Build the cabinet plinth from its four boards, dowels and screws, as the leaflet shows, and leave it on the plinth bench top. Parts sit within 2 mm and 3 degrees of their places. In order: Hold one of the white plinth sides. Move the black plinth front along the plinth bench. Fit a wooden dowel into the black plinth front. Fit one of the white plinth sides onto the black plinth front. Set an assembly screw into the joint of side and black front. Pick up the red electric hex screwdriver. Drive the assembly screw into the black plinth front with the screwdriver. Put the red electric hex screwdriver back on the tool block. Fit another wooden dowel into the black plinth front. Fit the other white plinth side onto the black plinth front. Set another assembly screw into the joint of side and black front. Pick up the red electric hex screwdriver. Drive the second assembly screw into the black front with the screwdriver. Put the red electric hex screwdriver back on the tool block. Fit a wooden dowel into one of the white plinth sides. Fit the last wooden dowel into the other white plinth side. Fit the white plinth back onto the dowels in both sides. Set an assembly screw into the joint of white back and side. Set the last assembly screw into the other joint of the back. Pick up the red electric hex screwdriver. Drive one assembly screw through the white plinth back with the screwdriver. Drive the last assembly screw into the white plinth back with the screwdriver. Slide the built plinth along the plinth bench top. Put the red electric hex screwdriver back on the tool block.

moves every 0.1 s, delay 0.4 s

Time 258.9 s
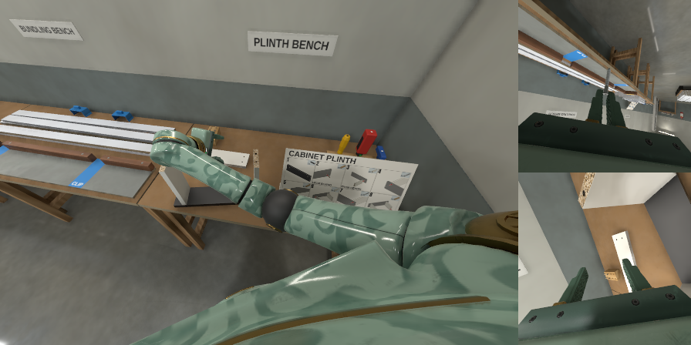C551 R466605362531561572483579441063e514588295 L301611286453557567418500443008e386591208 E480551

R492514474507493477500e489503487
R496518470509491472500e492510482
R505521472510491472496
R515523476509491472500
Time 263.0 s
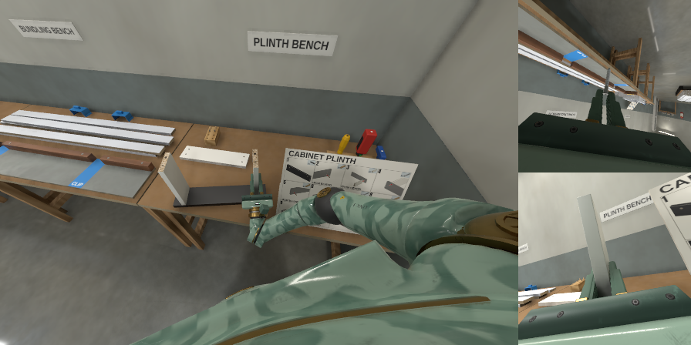C551 R497632355494462592600499507017e547598303 L301611286453557567418500443008e385591208 E480551

R500498504497500500500
R499497508493500500500
R499496512489500499500
R499496513487499499500
R498497513485499499500
R498498513484499499500
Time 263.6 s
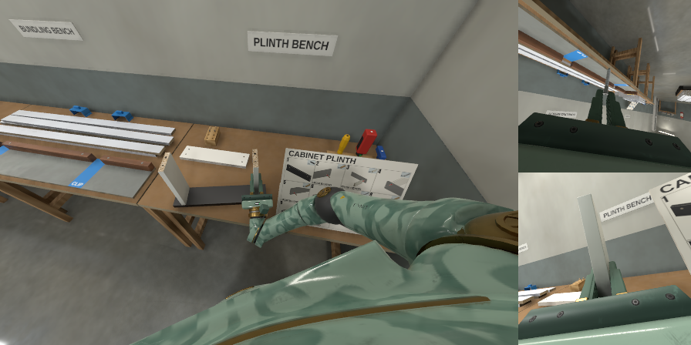C551 R497632356494464593600499507018e548597303 L301611286453557567418500443008e385591208 E480551

R498499511484499499500e507477520
R497500510484498498500
R497501509483498498500
R498502507483498497500
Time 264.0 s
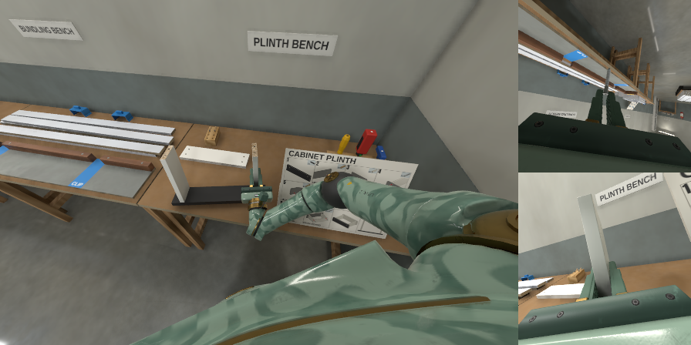C551 R497631362494486599600500506018e553588313 L301611286453557567418500443008e385591208 E480551

R498504506483498496500
R497506506483497495500
R497507507483497495500
R498508507483497496500
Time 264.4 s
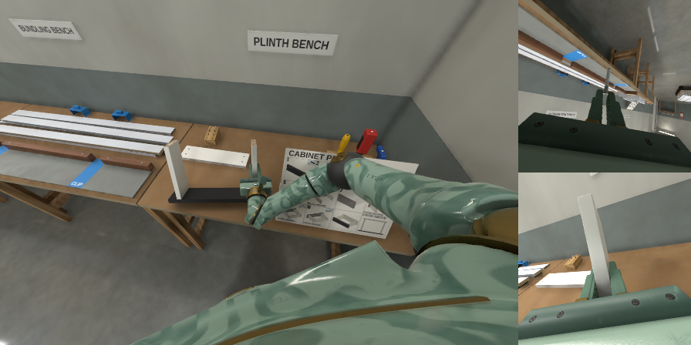C551 R496632366493508599600501507018e555581318 L301610286453557567418500443008e385591208 E480551

R499508508484499498500e498481508
R498510509484500498500e496484506
R497511510484500498500e496486505
R498513511483499498500e496487505
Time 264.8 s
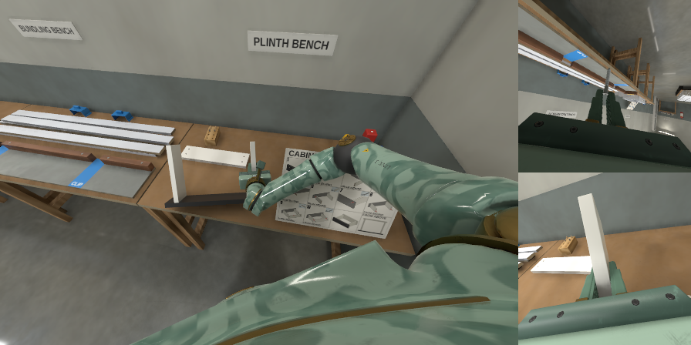C551 R495635369492534594600498509018e557572323 L301610285453557567418500443008e385591208 E480551

R499513513483499498500e494488504
R498514513484499498500e490491503
R498515513484500498500e488495501
R499516512484500498500e487499499
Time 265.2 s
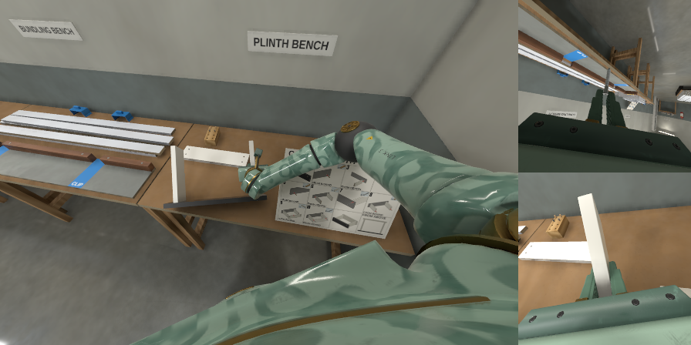C551 R494640373493557582599498510018e556565326 L301611286453557567418500443008e385591208 E480551

R499515511486500499500e485502498
R499514509487500499500e485506496
R499512507489500499500e485509495
R500510506491500499500e485510493
